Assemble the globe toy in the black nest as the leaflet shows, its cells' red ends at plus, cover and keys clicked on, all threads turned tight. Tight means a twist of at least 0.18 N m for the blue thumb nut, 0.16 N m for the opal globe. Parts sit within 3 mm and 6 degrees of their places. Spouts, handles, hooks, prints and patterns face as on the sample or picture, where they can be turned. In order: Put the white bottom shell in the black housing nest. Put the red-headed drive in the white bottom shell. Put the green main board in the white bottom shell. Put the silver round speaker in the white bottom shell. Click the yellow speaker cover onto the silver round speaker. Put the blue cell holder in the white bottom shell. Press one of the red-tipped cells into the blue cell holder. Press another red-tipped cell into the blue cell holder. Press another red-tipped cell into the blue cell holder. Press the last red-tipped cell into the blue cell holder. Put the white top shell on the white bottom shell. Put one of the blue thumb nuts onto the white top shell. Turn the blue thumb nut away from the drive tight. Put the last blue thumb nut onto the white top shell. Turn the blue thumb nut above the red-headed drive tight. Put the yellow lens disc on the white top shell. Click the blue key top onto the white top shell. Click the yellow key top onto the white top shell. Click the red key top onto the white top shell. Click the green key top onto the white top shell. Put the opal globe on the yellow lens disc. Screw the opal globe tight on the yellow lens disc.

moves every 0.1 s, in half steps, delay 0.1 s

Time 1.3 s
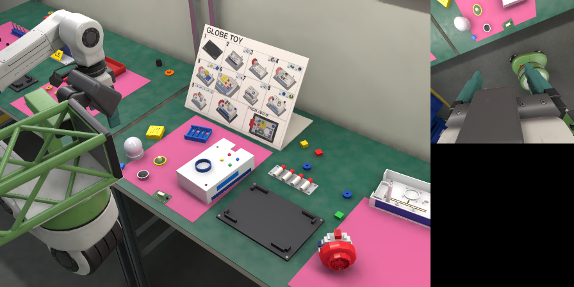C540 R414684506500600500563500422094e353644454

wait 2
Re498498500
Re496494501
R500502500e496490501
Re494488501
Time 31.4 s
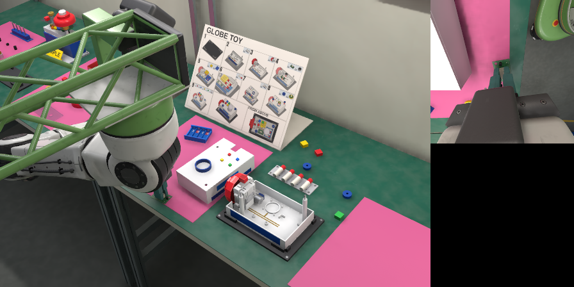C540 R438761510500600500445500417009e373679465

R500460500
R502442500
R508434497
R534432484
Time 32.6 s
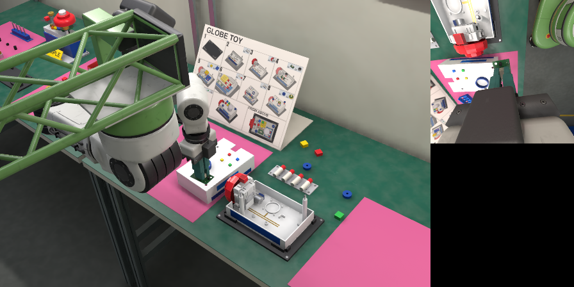C540 R475728493500600500439500421009e389669493

R619496447500508500500
R615514447500508498500
R605528451500506498500
R575544464500504500500e596532526
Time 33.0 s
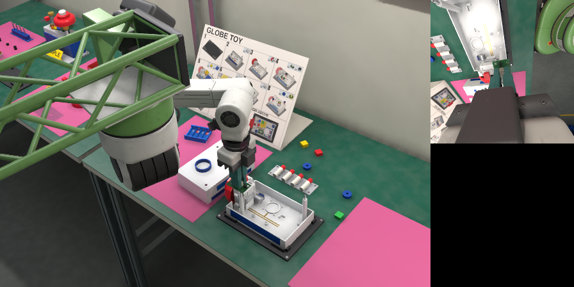C540 R499728482500600500435500424009e419674511

R543558480
R517580493
R506596497
R500586500
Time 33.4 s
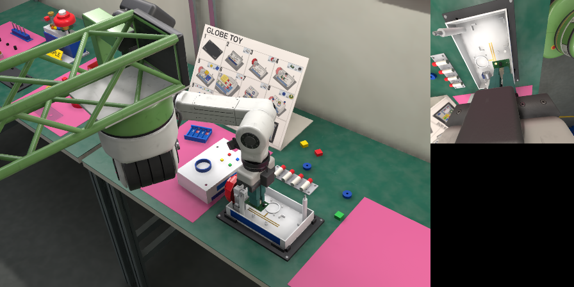C540 R507743478499600500434500425009e433682513

R498564500
R498534500
hold
hold
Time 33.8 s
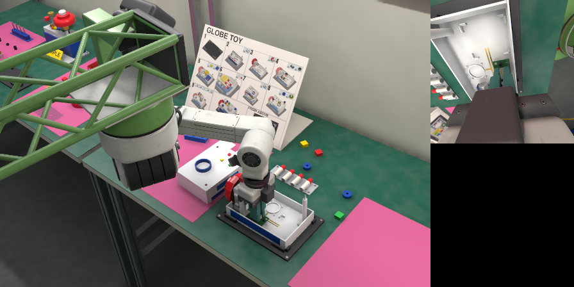C540 R507754478500600500434500425009e432688510

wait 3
R500500500
hold
hold
R500506500
R500512498
R500516498498502500500
R500514500
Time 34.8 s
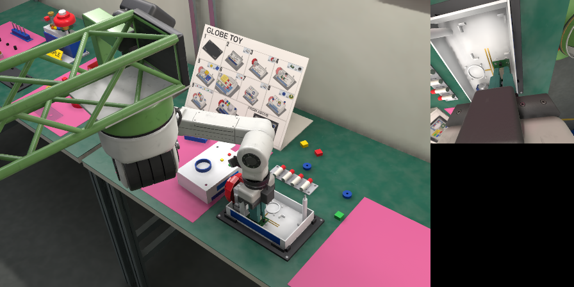C540 R507756478500600500434500425009e431690510

R500510500
R500504500
hold
hold
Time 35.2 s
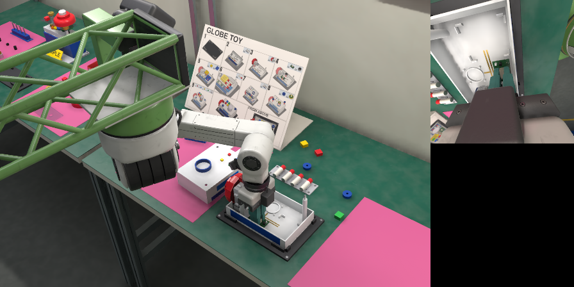C540 R507757478500600500433500426009e431690509

R500500500500500500507
hold
hold
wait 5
R500482500
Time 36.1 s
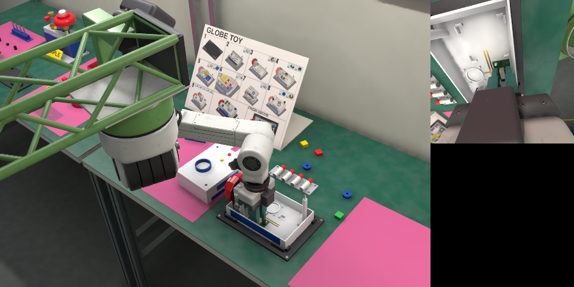C540 R507758478500600499433499426016e431690509

R500458500
R500428500
R500410500
R496408503500498500500
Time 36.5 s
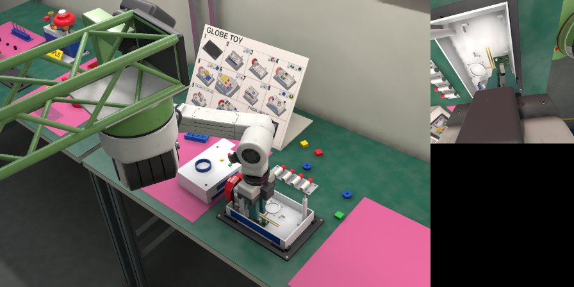C540 R507747478500600500433500426016e432684512

R487420506500496500534
R461436523500490500500
R430452543500482500500
R407470559500476500500e373462459
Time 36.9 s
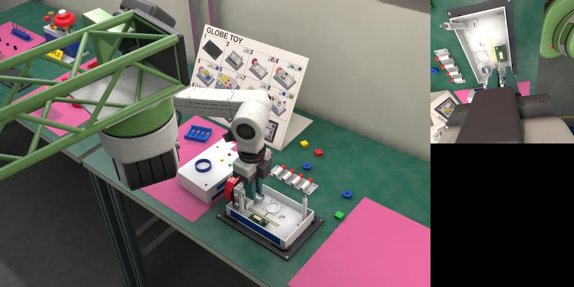C540 R504733480500600500436500423016e428678513

R396486565500472500500
R390502568500470500500
R390516568500470500500
R392528568500472502500
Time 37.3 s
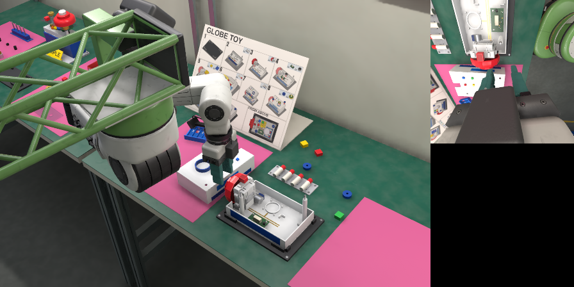C540 R483729493501600500452500412043e400672501

R392534568500472502500
R392536568500472500500
R394536567500472500500
R396536567500472502500e457498439
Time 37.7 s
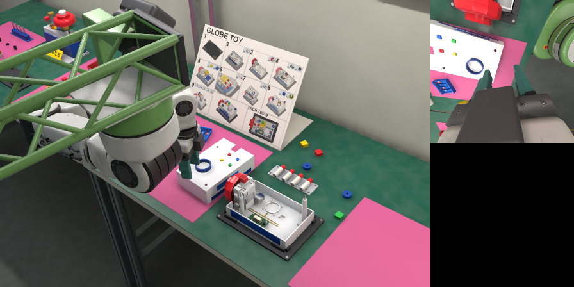C540 R457737509501600499473500404050e379673479

R394536567500472502500e467496449
R394538565500472500500
R396538565502472500500
R409540559502476502500
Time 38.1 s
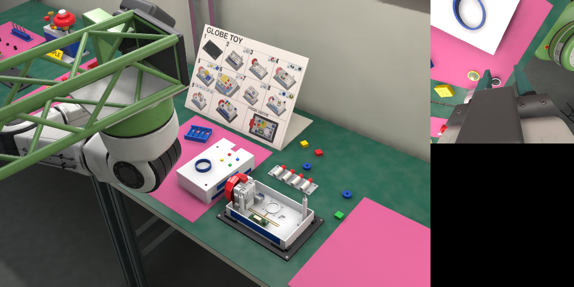C540 R435745523501600499493499400050e373674469

R427542547500480502500
R456546528500488500500
R480546512
R496530503
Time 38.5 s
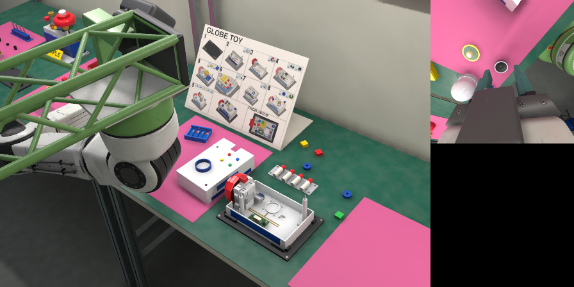C540 R422753532500600499505499400050e373677468

hold
R502500500
hold
hold
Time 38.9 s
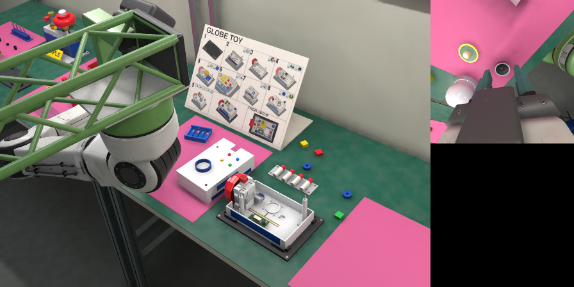C540 R422757532500600500505500400050e374679467

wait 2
R500506500
R500514500
R500522500
R500524500
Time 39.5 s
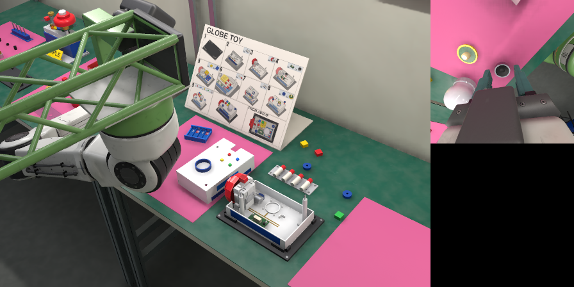C540 R422759532500600500505500400050e375681467

hold
R500504498
hold
R500500500500500502481
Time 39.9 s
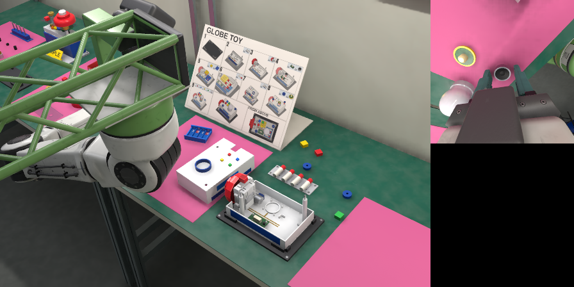C540 R422761532500600500505500400050e375682467

hold
hold
hold
hold
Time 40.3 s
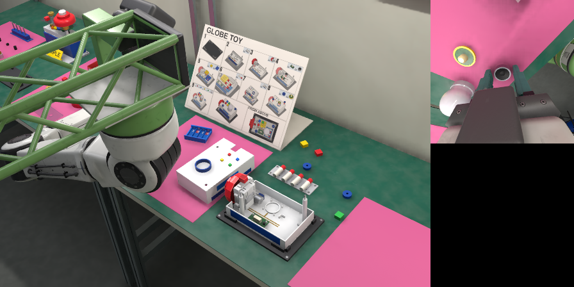C540 R422761532499600500505500400037e375682468

hold
hold
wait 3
R503482495500498500500e494486499
R510464486500496500500e489478496
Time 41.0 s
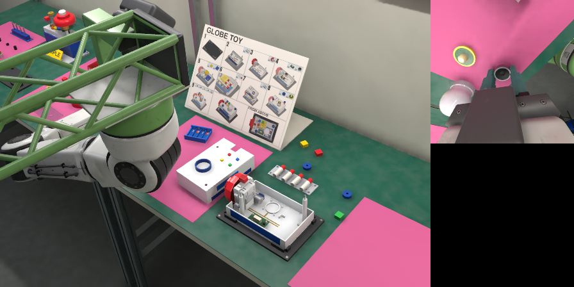C540 R422760532500600500506500400035e375681468

R532452462500490500500e486478488
R558450435500484498500e489488484
R577448417500478500500e492494487
R586448414500476500500
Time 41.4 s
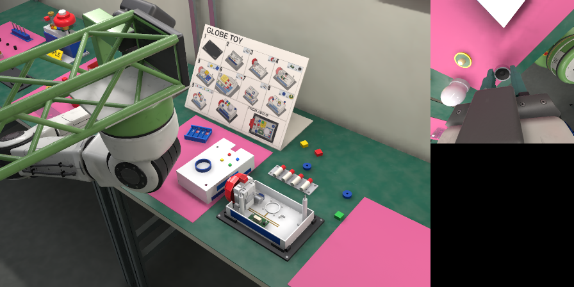C540 R430751522500600500514500401035e373678466

R593446417500474500500
R600446422498474498500
R605446429498474498500
R611446436498472500500
